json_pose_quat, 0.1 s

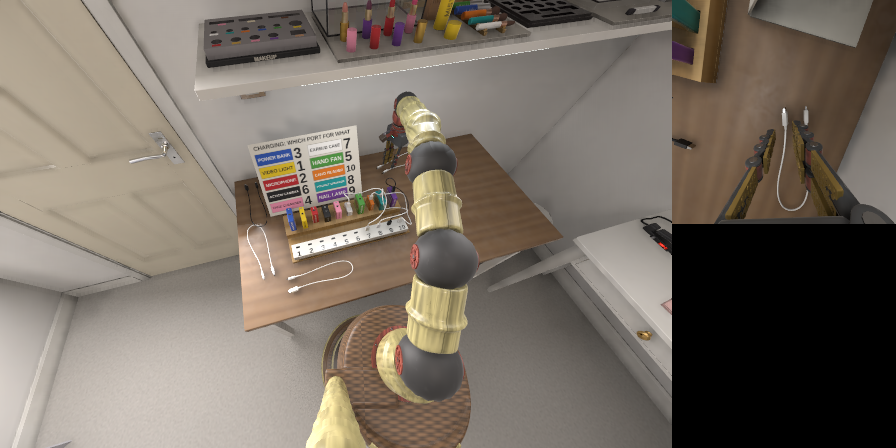R 834 -59 66, -1 -1 -100, 83 56 -1, 27. Base. Camera 48 191 826, 51 0 -86, 1 -100 0
{"arm": {"position": [0.834, -0.059, 0.066], "rotation": [0.004, -0.471, -0.882, 0.005], "gripper": 0.027}, "base": [0.000, 0.000, 0.000]}

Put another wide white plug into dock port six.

{"arm": {"position": [0.833, -0.059, 0.040], "rotation": [0.001, -0.479, -0.878, 0.003]}}
